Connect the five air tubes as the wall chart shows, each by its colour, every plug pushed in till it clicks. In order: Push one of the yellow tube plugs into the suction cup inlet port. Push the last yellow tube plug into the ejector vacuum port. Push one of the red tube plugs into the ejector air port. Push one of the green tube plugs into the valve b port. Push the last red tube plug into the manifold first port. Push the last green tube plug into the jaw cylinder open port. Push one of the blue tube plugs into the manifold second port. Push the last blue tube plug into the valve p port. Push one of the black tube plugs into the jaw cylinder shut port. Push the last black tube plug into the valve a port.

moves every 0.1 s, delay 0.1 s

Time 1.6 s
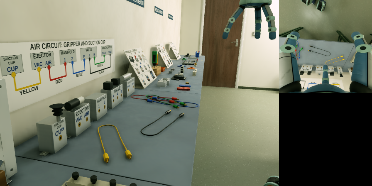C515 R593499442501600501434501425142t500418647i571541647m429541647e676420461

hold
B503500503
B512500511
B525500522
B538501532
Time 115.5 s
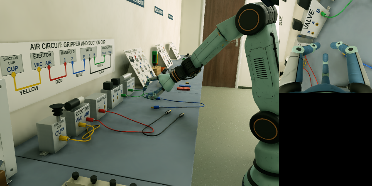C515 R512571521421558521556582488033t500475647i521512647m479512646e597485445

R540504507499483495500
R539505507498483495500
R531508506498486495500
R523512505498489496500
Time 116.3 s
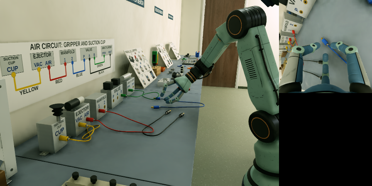C515 R534579523425566493565576506033t500475647i521512647m479512646e594488457

hold
hold
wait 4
R495500499t500503499i497498499m503499499
R489501498t500506498i493496497m507496497
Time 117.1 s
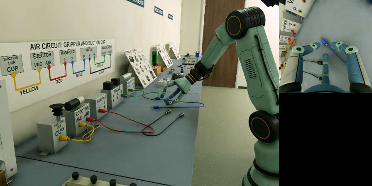C515 R534580524425565493565576506033t500475647i521512647m479512646e594488459

R483503496t500502499i498499499m502499499
R480506495t500499501i502501501m498501501
R481510496500499500500i503502502
R486513497
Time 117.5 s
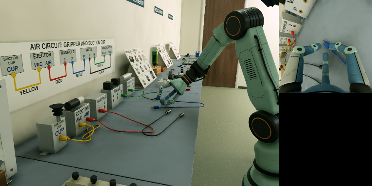C515 R527582522425565493565576506026t500478646i518510645m482510645e593489459

R492513498
R497512499
R500508500
R500505500
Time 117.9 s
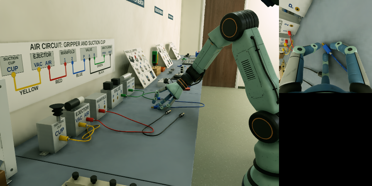C515 R523587521425565492565576507028t500477647i520510646m480510646e590490462

Ri501504501m500504502
Ri501505501m499506502
Ri501506501
Ri501507501m499507502
Rt500505500i496503501m503504502
Ri496502501m504502501
R500504500t500504500i496501501
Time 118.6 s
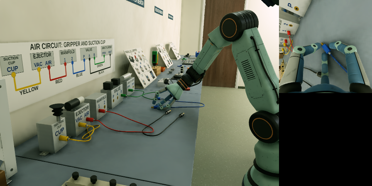C515 R523587521425565492565576507024t500480647i519507646m482507646e590490462

Rt500503499i496501499m504501499
Rt500507497i491499497m509499497
Rt500514493i483494491m517494491
Rt500520489i475489484m525489484
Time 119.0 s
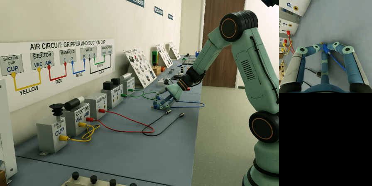C515 R523588521425565492565576507012t500486645i514504644m487504644e590491463

Rt500518489i473488481m527488481
Rm527488481
Rm527489481
Rt500515491
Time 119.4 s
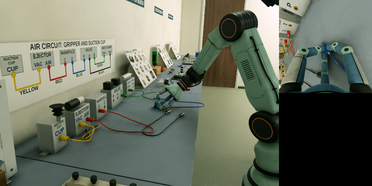C515 R523588521425565492565576507007t500491643i513503644m488503644e590491463

Ri473490481
Rm527490481
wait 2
R501498501t500516491i472490480m528489480
R501493501
R502481500
R502470499499501500500t500514491i471489479m529489478
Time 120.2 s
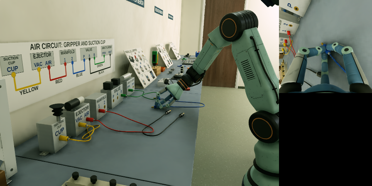C515 R523587521425565492565576507006t500492642i512504644m488503644e591490462

R498466496499502501500
R492468492499503501500
R481478485498506502500
R470489479496508504500
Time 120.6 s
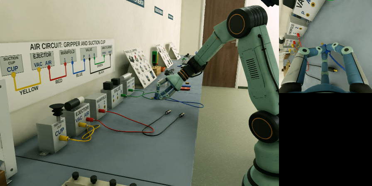C515 R522573520424565494565576504006t500492642i512504644m488503644e594487453

R460496473494510505500t500513492
R455499469493512505500
R453500467492512504500
R452501467491512504500i471490478m530490477
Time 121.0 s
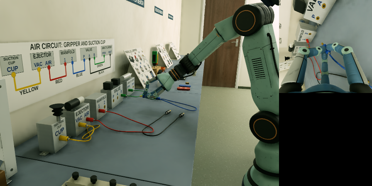C515 R506570509420560501559580489006t500492642i512504644m488503644e596485447

R454502470490511504500
R456505474490510503500
R461510483493508502500
R465516490495505501500
